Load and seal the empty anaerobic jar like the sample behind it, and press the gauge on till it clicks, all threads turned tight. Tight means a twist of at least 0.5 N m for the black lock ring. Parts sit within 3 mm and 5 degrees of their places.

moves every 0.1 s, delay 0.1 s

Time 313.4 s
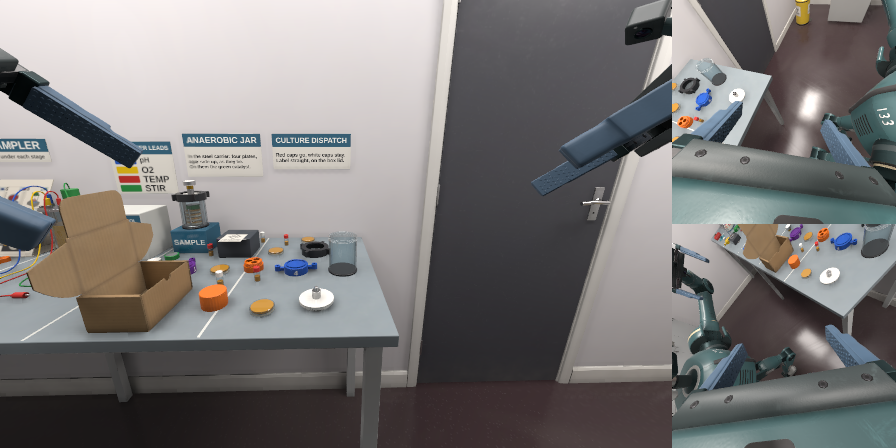C516 R553509310425562523550531581110e625534261 L459509294567564536520532407110e378536270 E502516

hold
R500498500 L500498500
R500492500e500492500 L500492500e500492500
R500485500e500484500 L500485500e499485499
R500479500e500479500 L500479500e500479500
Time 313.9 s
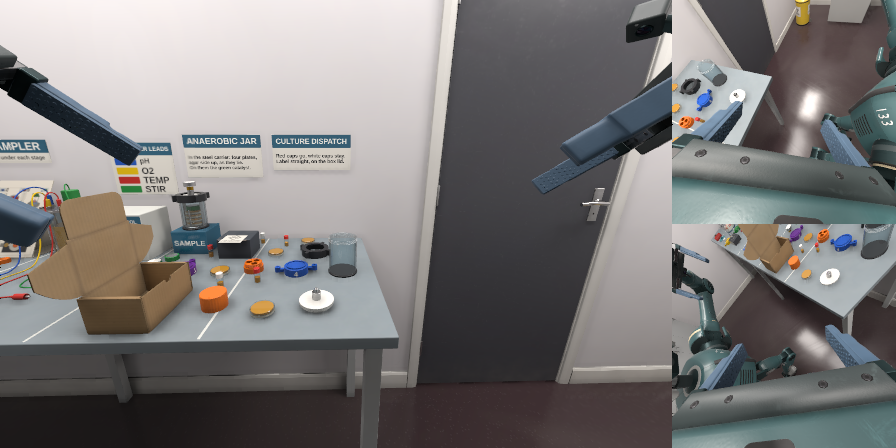C516 R553509310425562523550531581110e624535261 L459509294567564536520532407110e379536270 E502516

R500475500e498476502 L500474500e502476502
R500476500e498477502 L500476500e502477502
R500480500e500480501 L500480500e500480501
R500479500e500479500 L500480500e500479500
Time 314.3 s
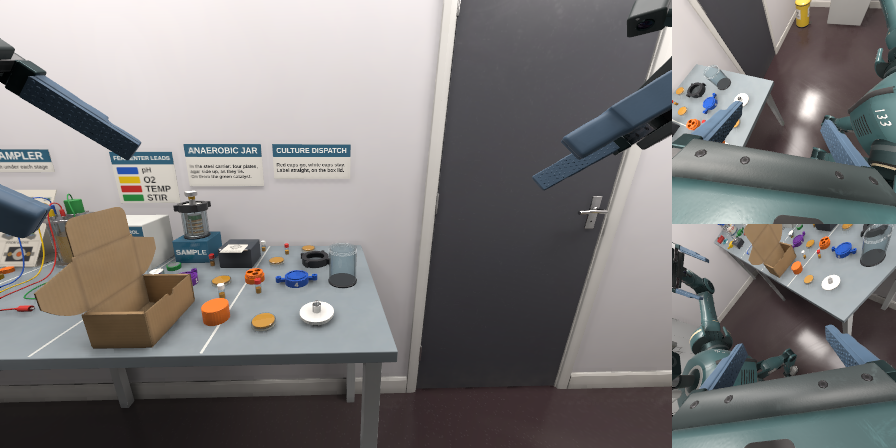C516 R553507310425562523550531581110e624534262 L459508294567565536520532407110e379535271 E502516

R500478500e500478500 L500478500e500478500
R500478500e500478500 L500478500e500478500
R500478500e500478500 L500478500e500478500
R500479500e500479499 L500479500e500479500
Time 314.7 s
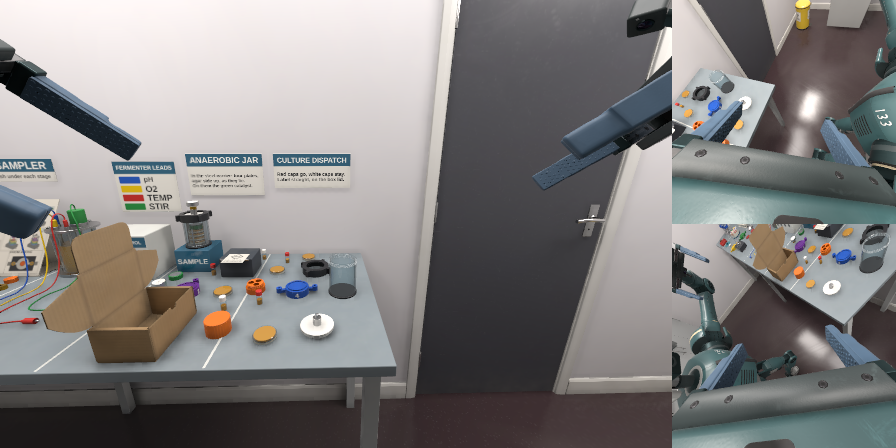C516 R553507310425562523550531581110e624534262 L459508294567565536520532407110e379536271 E502516

R500481500e500480499 L500480500e500480499
R500485500e502484499 L500485500e498484498
R500492500e503490498 L500493500e497490497
hold
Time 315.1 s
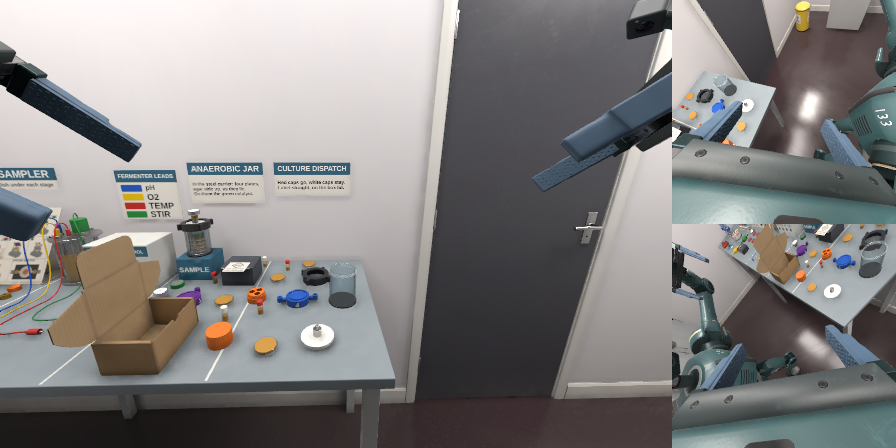C516 R553508310425562523550531581110e624534262 L459509294567564536520532407110e379536271 E502516

hold
L500499500
hold
hold
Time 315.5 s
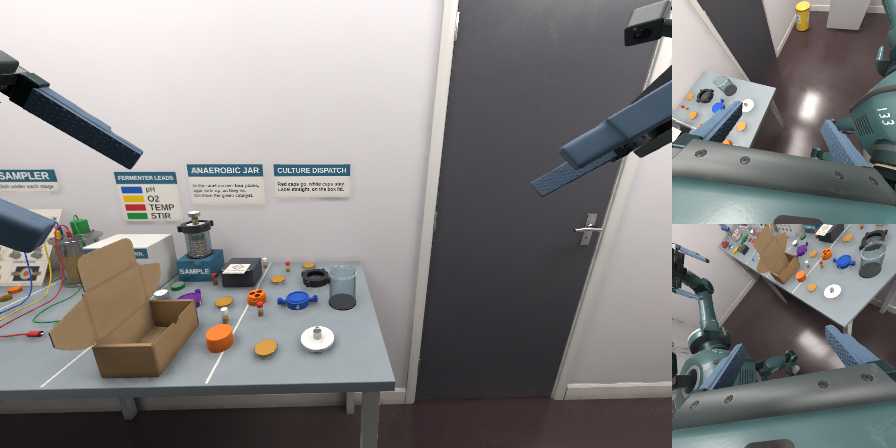C516 R553509310425562523550531581110e625534261 L459510294567564536520532407110e378536270 E502516

E500512
E500536
E500561
E500572
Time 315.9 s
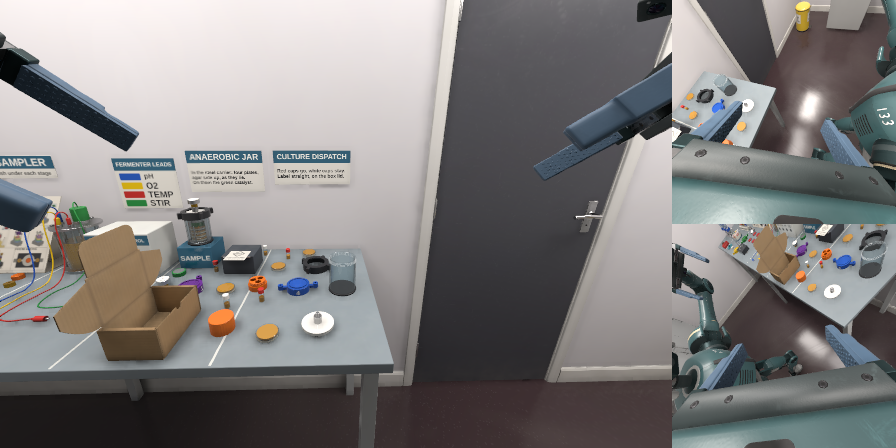C520 R553507310425562523550531581110e625532261 L459507293567564536520532407110e378534270 E502520

E500559
hold
hold
hold
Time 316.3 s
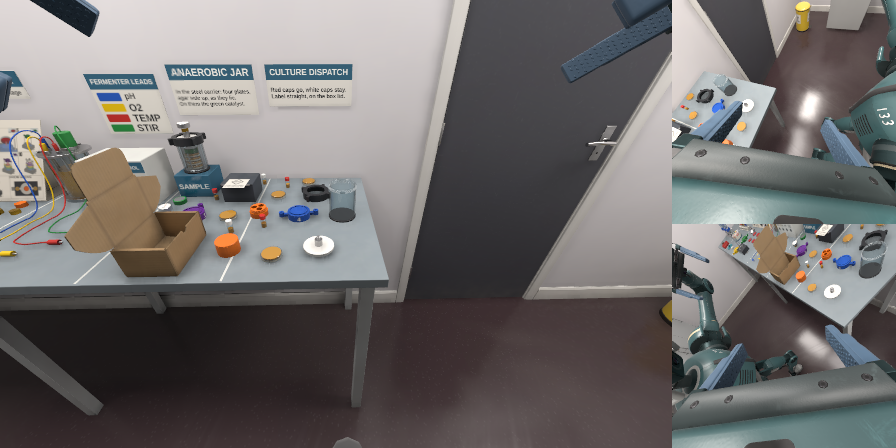C534 R553501311425562523550531581110e625526261 L459501294567564536520532407110e378527271 E502534

hold
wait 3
B502501502
B508504508
B517509516
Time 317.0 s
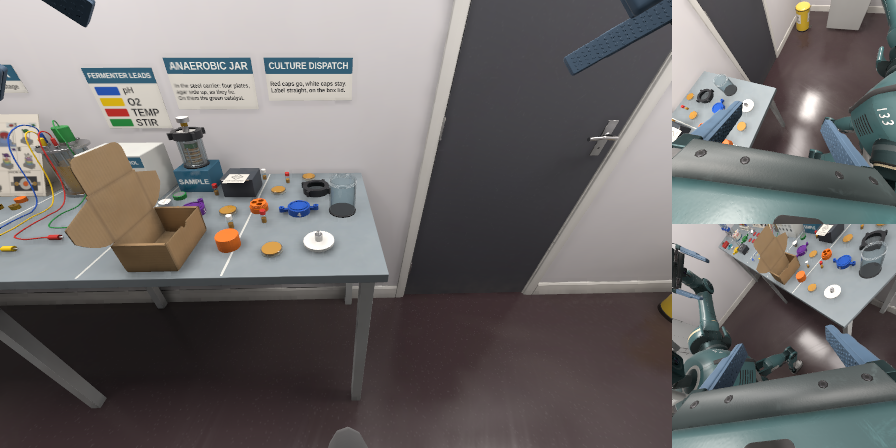C534 R553501311425562523550531581110e625526262 L459501294567564536520532407110e378527271 E502534

B526515525
B534520533
B541525540
B547528546
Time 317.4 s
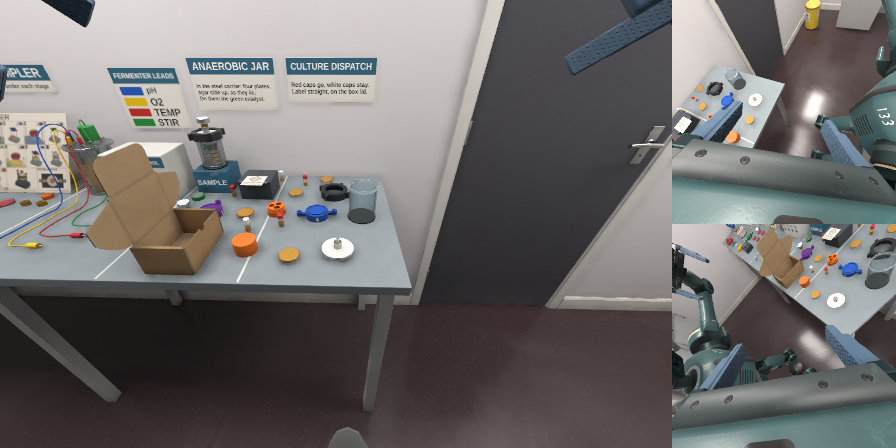C534 R553501311424561523550531581110e625526262 L459501294567565537520532407110e378527271 E502534

B552531551
B555533555
B557536557
B558536558
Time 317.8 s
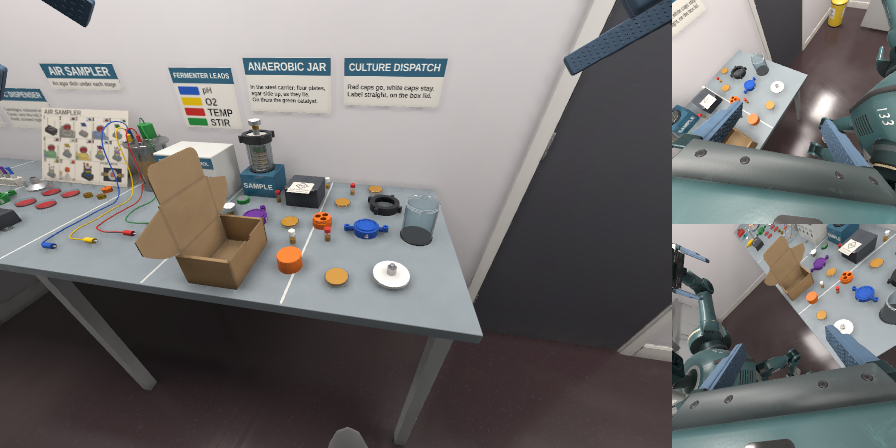C535 R553501311424562523550531581110e624526262 L459501294567565537520532407110e378527271 E502534

B557535557
B556535557
B553532552
B549530548
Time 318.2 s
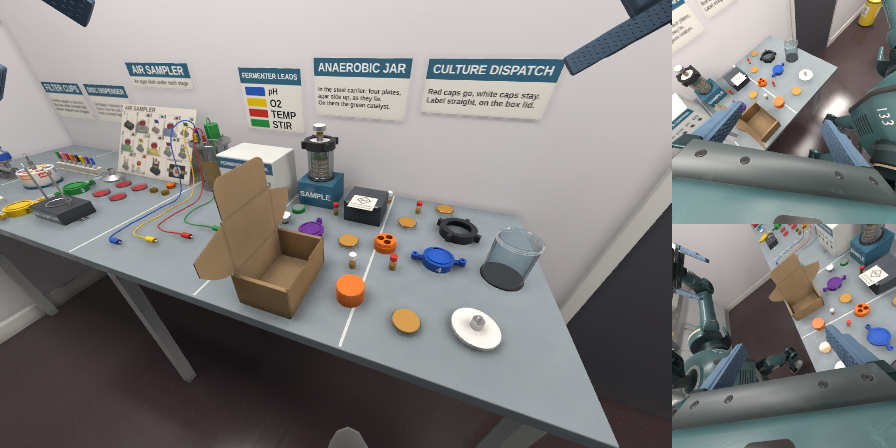C535 R553501311425562522550531581110e622526267 L459501294567565536520532407110e376527271 E502534

B543526543
B537522537
B530517530
B522513522
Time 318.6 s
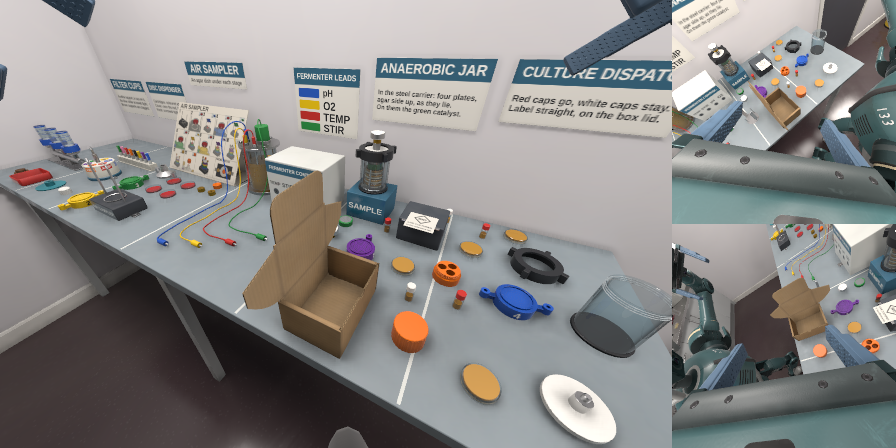C535 R553501311425562522550531581110e625526261 L459501294567564536520532407110e378527270 E502534

B513507513
hold
hold
hold
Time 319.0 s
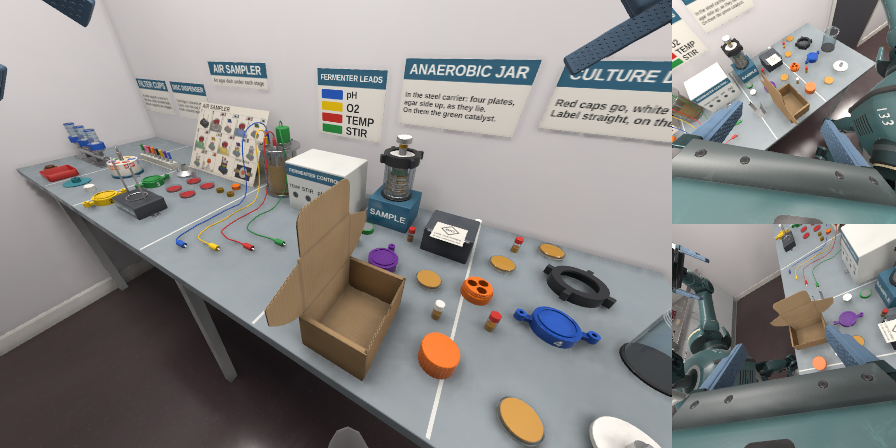C535 R553501311425562522550531581110e625526261 L459501294567564536520532407110e379527270 E502534

hold
hold
hold
hold
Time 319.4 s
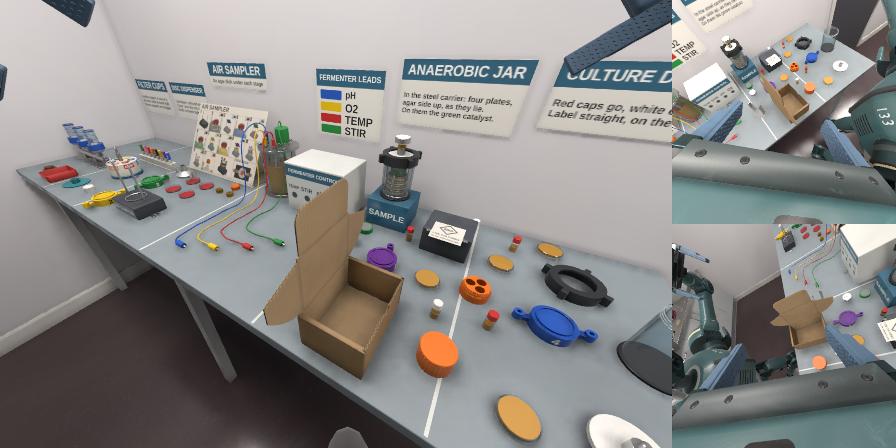C535 R553501311425562523550531581110e625526261 L459501294567564536520532407110e378527271 E502534

R500499500 L500499500
R500495500e500495500 L500495500e500495500
R500489500e500488500 L500489500e500488500
R500481500e500481500 L500482500e500482500
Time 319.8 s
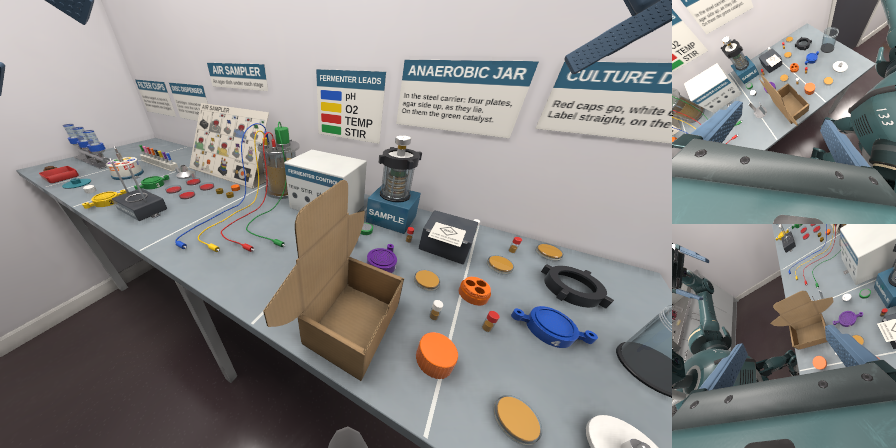C535 R553500311425562523550531581110e625526262 L459501294567564536520532407110e378528271 E502534

R500476500e499478501 L500476500e501477501
R500473500e498476502 L500473500e503475503
R500477500e499478501 L500477500e502478502
R500480500e500480500 L500479500e500479500
